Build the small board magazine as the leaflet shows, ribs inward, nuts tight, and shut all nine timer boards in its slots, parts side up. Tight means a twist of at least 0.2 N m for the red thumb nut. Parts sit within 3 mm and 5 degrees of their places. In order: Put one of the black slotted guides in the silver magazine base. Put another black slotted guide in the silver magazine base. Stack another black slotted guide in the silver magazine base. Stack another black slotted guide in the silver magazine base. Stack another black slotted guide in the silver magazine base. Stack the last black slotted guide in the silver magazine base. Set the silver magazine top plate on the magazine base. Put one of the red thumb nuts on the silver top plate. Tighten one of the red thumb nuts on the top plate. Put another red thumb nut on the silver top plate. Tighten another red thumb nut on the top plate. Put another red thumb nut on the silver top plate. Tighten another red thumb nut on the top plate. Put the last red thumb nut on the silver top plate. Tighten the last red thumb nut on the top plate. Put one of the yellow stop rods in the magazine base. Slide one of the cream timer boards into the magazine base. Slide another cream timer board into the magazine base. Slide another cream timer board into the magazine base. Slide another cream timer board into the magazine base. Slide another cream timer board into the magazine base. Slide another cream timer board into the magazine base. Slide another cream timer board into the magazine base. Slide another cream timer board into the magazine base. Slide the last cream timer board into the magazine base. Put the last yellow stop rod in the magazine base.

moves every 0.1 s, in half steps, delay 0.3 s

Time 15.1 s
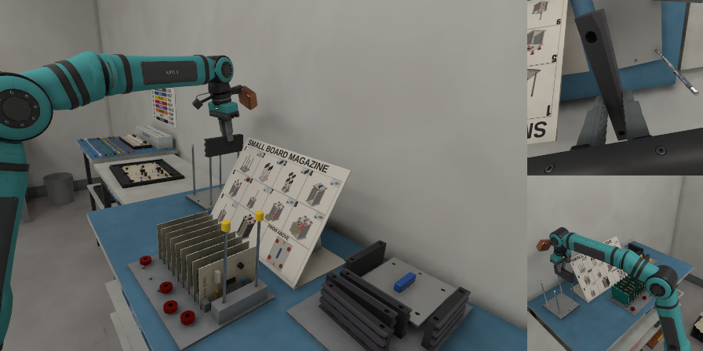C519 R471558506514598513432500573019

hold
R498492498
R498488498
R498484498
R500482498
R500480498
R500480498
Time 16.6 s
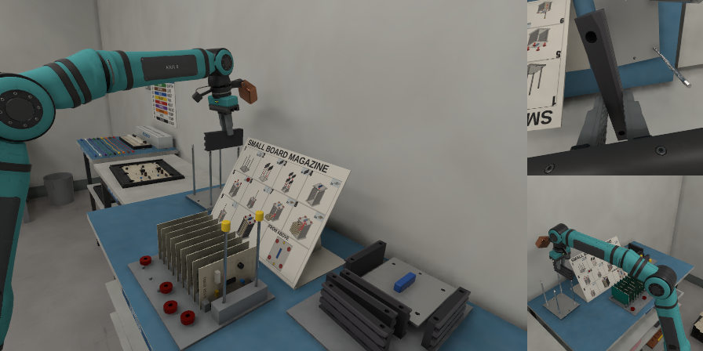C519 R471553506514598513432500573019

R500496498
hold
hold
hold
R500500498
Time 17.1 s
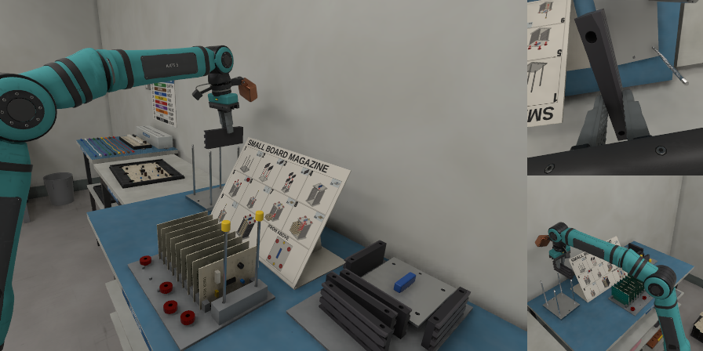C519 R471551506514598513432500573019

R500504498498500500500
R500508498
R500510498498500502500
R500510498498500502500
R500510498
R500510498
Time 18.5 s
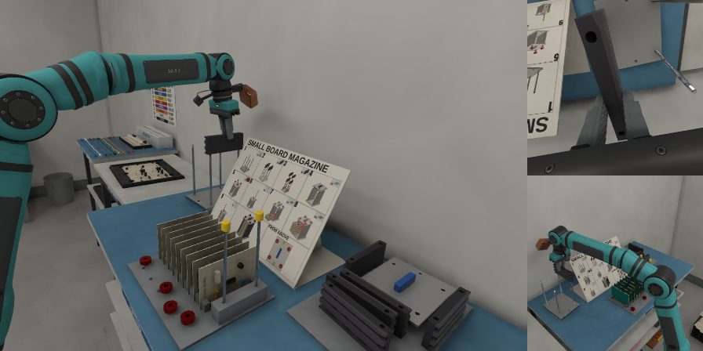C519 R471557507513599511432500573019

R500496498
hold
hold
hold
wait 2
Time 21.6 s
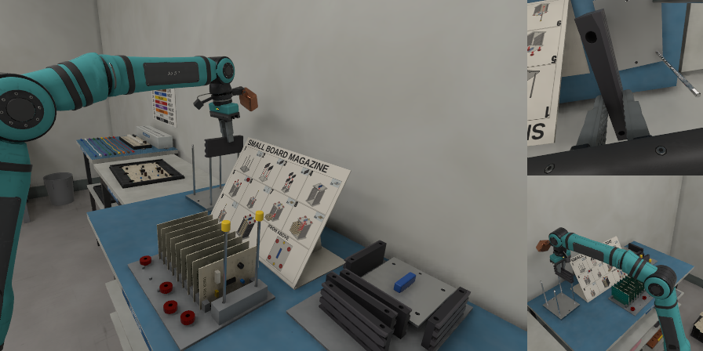C519 R471560507513599512432500573019

R499622496
R499628496
R499630496
R499618496
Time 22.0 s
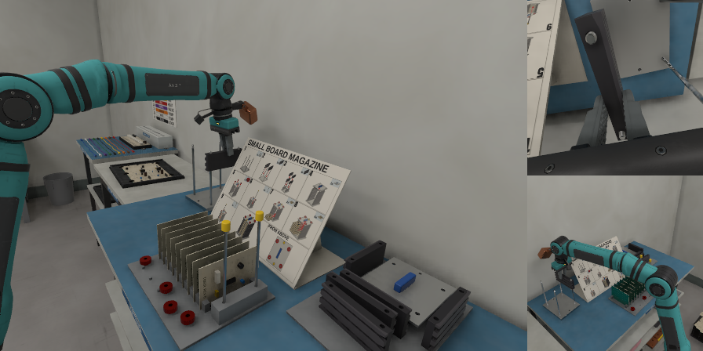C519 R471576507513599512432500573019

R499600496
R499574496
R499550496
R499526496
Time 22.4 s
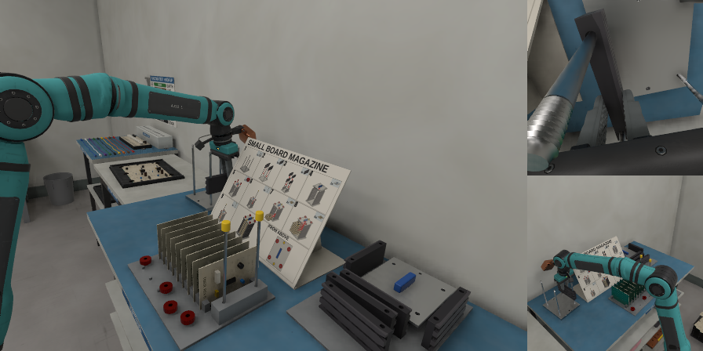C519 R471597507513599511432500573019

R499510496
hold
hold
hold
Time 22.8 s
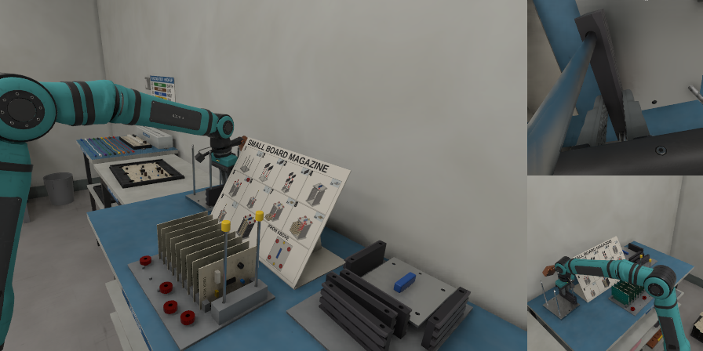C519 R471604507513599512432500573019

R500496498
hold
hold
hold
R500498498500500500514
R500498498500500500511
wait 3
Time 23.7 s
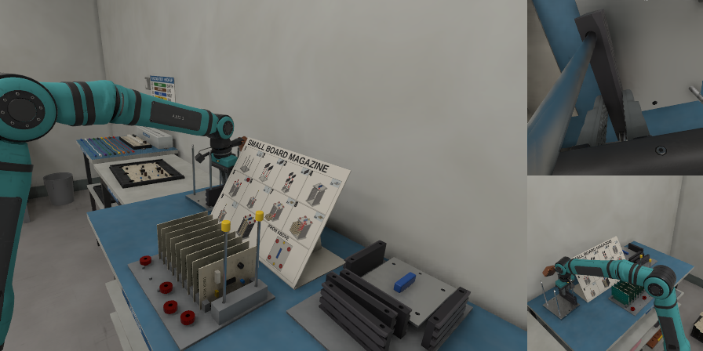C519 R471604506513599511432500573031

hold
R500484498
R500466498
R499434496
R498402498
R498374498
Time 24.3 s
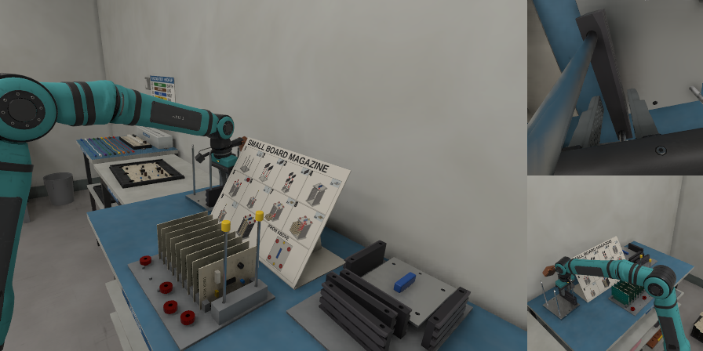C519 R471603507513599511432500573030

R500358498
R503354492500502500500
R508360483500504500500
R517384461500512502500
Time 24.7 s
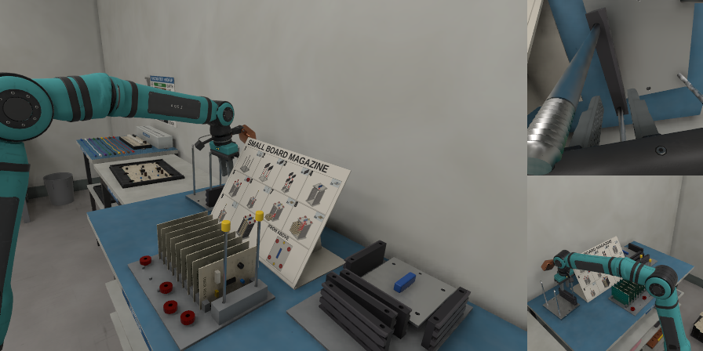C519 R471587506513599512432500573030

R529412437501520504500
R545446405501530506500
R560470380503538508505
R567486363503544508500
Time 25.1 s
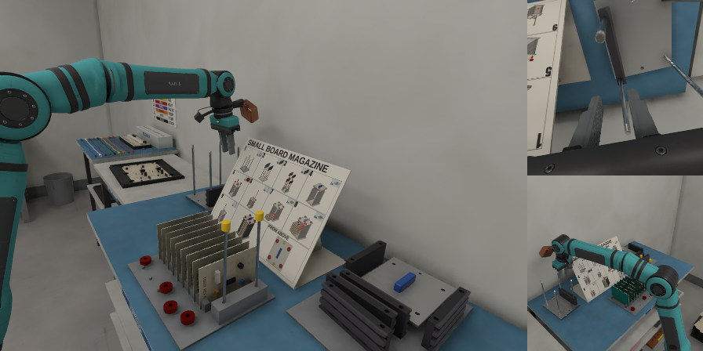C519 R473565503513599511435500576030

R570492355501546508500
R570498353501548508500
R570500353499548508500
R572506352499548506500
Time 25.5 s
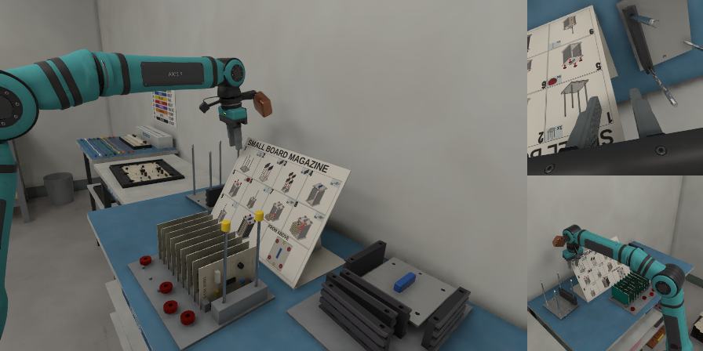C519 R483560484511599510452496588035

R572510354499548506500
R572514354499548506500
R572520356499548506500
R572528356499548506500
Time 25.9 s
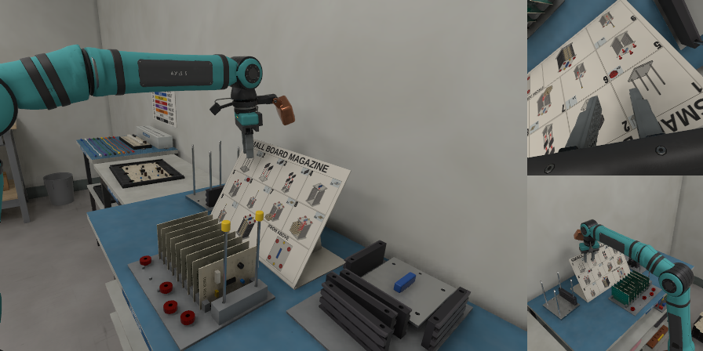C519 R495561460508599508478494597035

R573534358499548504500
R571540361497548505500
R571546363497548505500
R572552365497548505500
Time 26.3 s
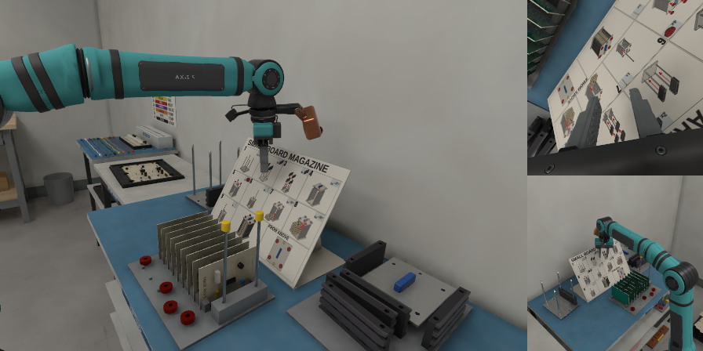C519 R507565436506600507506493600035

R572556365497548505500
R570560367497548505500
R570564369497548505500
R572566368497548505500
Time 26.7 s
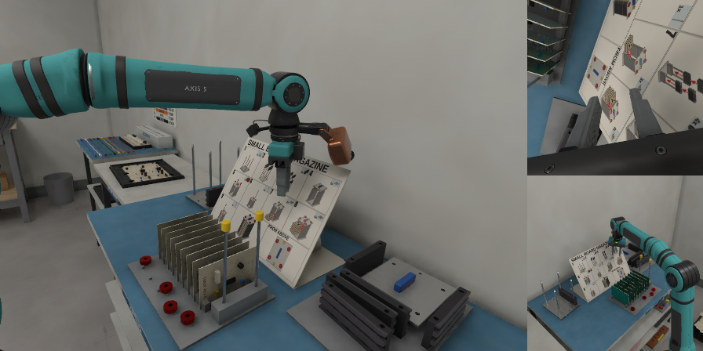C519 R519572413504600505534494594035

R572564368497548505500
R570564369497548505500
R569562373496546503500
R561556386496542503500
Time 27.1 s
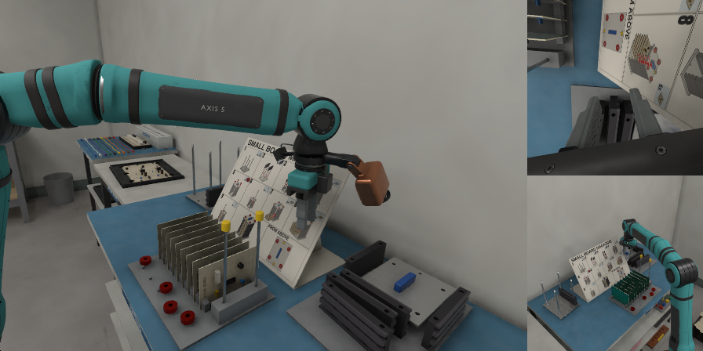C519 R531583392502600503558497581035

R551550406496534501500
R535542434496524501500
R519534461496514501500
R508522483
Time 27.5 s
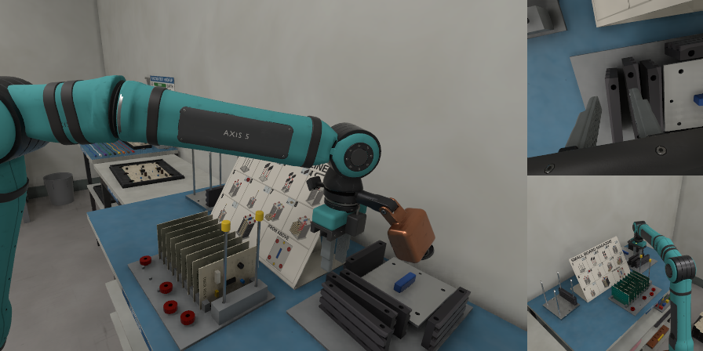C519 R542593372500600501577499563035

hold
hold
hold
hold
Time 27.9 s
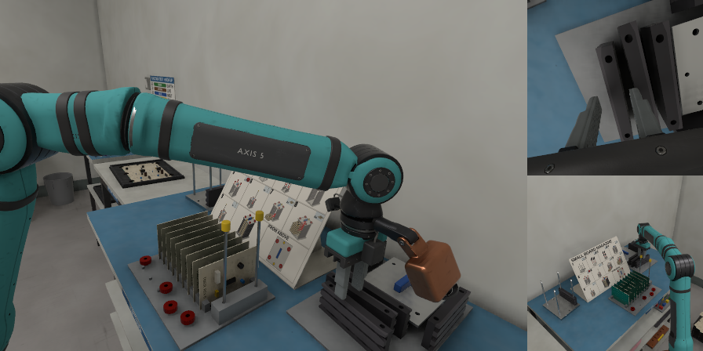C519 R546599365500600500582500557035

hold
hold
R496496501
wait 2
R506500487491500493494
R516504473482500486500
R522512467477500483500
R520520469480500485500
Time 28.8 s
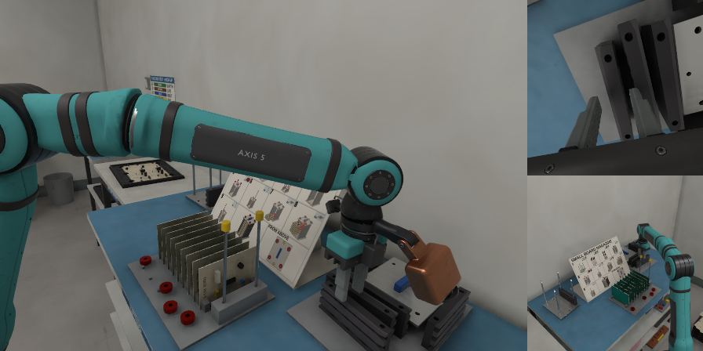C519 R546599365500600499582501557035

R513530478484500488500
R505536489
R499528496
hold
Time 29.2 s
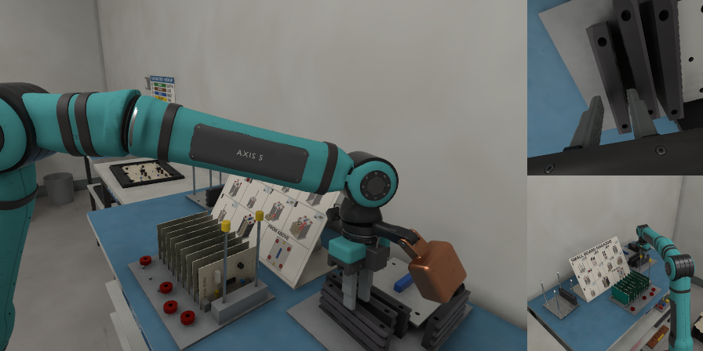C519 R550602360508599488583500556029

hold
hold
hold
R498496500500500500480
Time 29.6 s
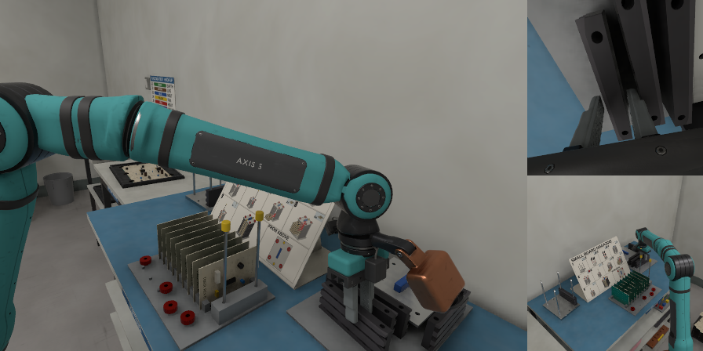C519 R550606359510598485582500557029

hold
hold
hold
hold
hold
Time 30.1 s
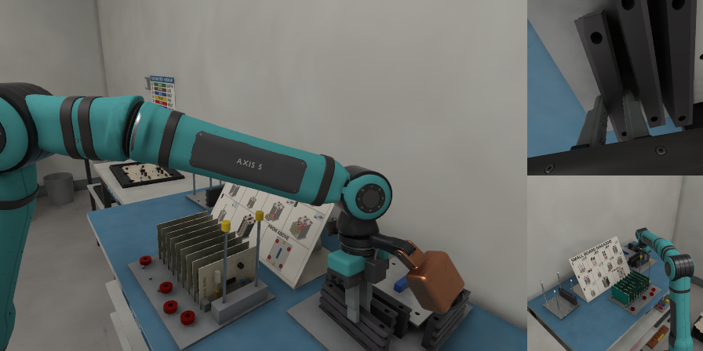C519 R550606359510598485582500557019

R498484500
R498466500
R496436499
R496412499
R496398501
R494400503
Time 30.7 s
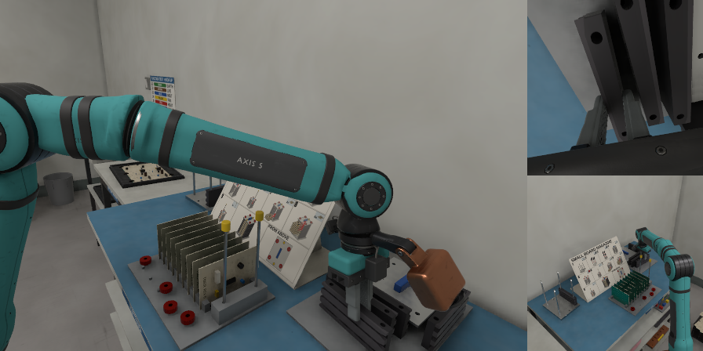C519 R550604359510598485582500557019

R486418518502494502500
R473440536502488502500
R453454565502480502500
R434460590500472502500
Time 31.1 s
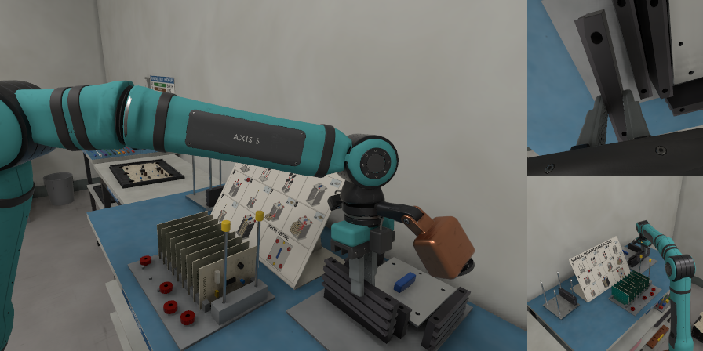C519 R550588359510598485582500557019

R421460610503466504500
R415460623503462504500
R411460628503462504500
R409458630503462504500
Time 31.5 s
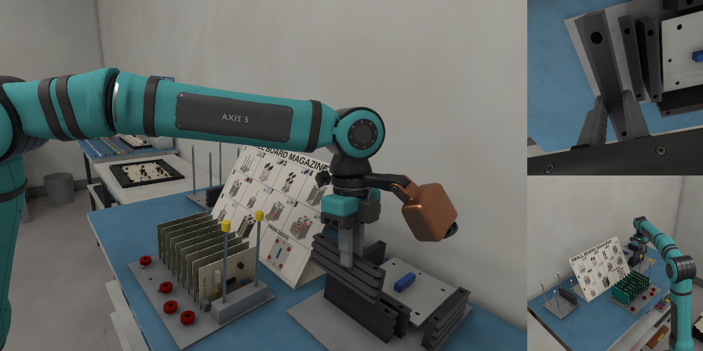C519 R542581371510599487575501566019

R407458630503460504500
R407458630505460503500
R407458630505460503500
R407458630505460503500
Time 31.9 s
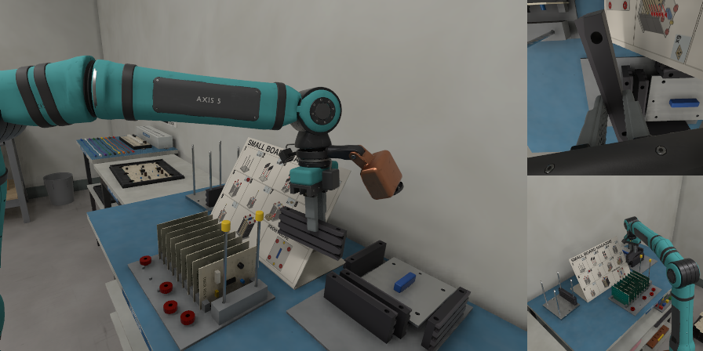C519 R528575392511599490559502581019

R407458630502460502500
R407458630504460501500
R407458630504460501500
R409460630504460501500
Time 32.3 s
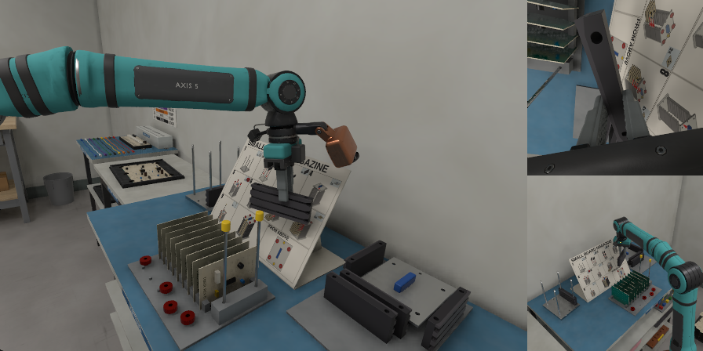C519 R514568413511599494538501592019

R409458630502460502500
R407458630502460500500
R407458630502460500500
R407460630504460499500
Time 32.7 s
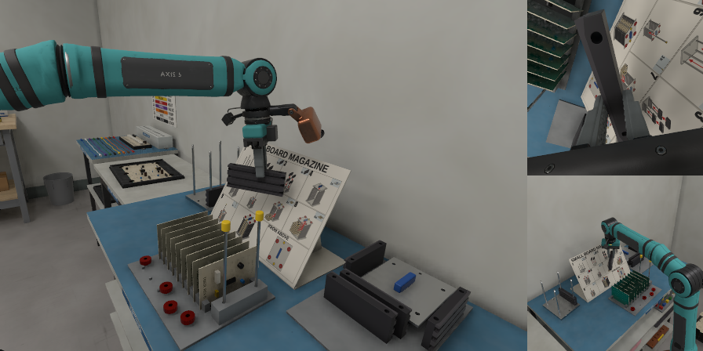C519 R499562434512599498516500599019

R410460632504460499500
R412462634504460499500
R415466637502460500500
R419472641502460500500
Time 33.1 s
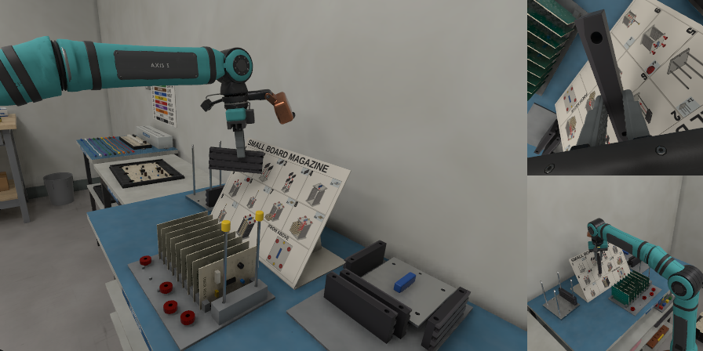C519 R484556456513599501493500600019

R424478644502460498500
R428484648504458497500
R432488649504458497500
R439494650504460497500
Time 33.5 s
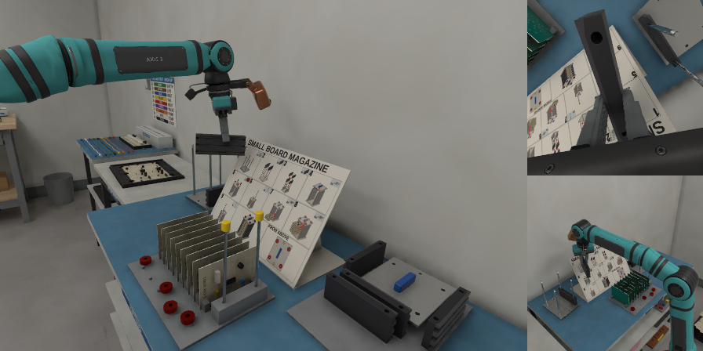C519 R470550479513599504470500596019

R443500652502460498500
R448502647502462498500
R454504630502466498500
R462504604504474497500
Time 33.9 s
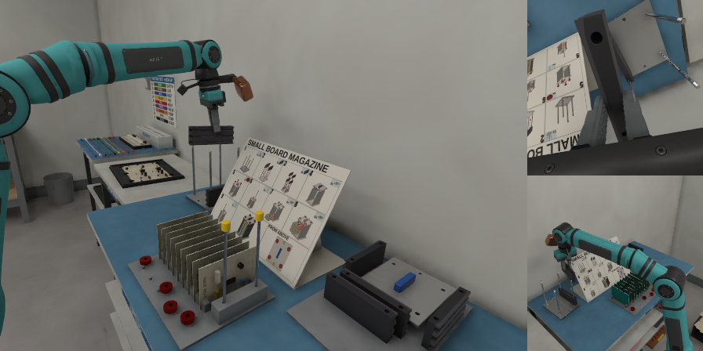C519 R460549503513599508449500586019

R475510568504482497500
R487514538
R494514515
R499506504
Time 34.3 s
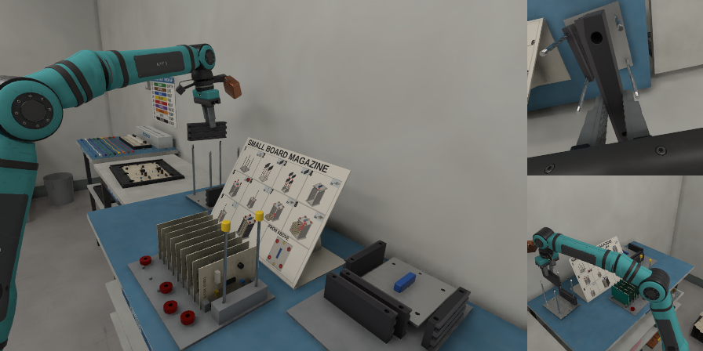C519 R452550524513598511434500575019

hold
hold
hold
hold
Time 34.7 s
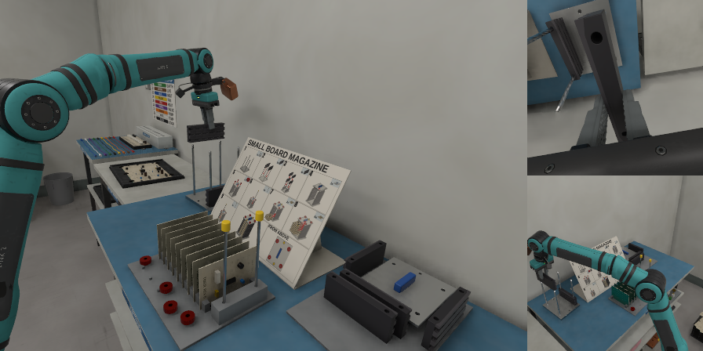C519 R451552527513598512432500573019

R501498496
R503498495
hold
R501496496
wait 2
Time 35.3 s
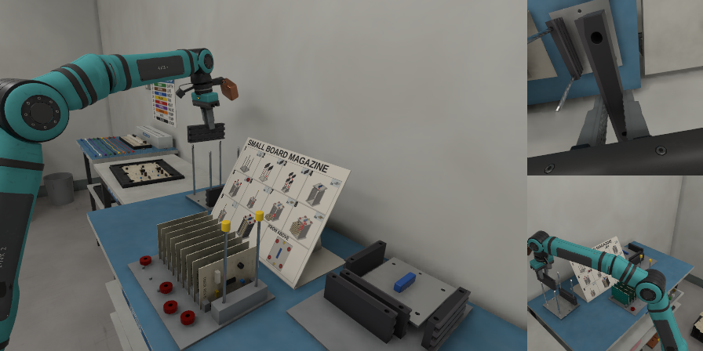C519 R452552527513598512432500573019

R500498498
R500502498498498500500
R500506498
R500508498
R500510498
R499510496
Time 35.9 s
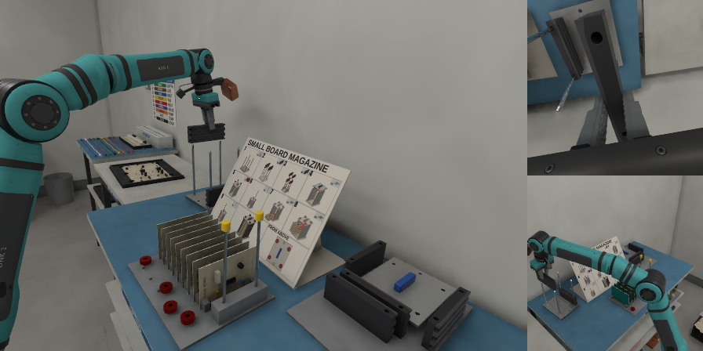C519 R452553527513598512431500573019

R499512496
R501512496
R502512498
R502510498
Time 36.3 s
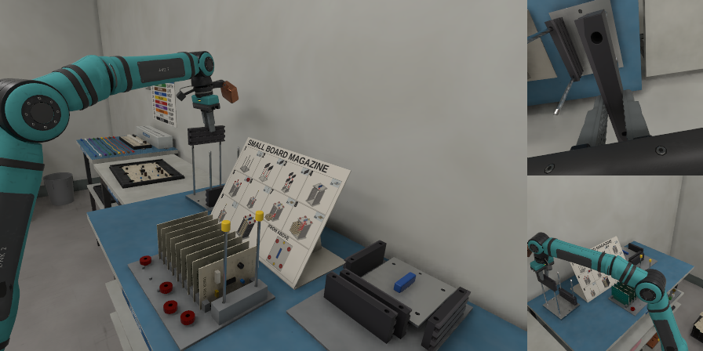C519 R452555527513598512431501573019

R500510498
R499510496
R499508496
R500496498
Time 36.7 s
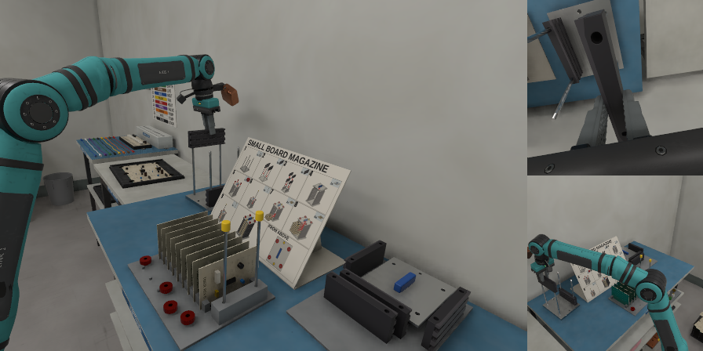C519 R452558527513598512431500573019

hold
hold
hold
hold
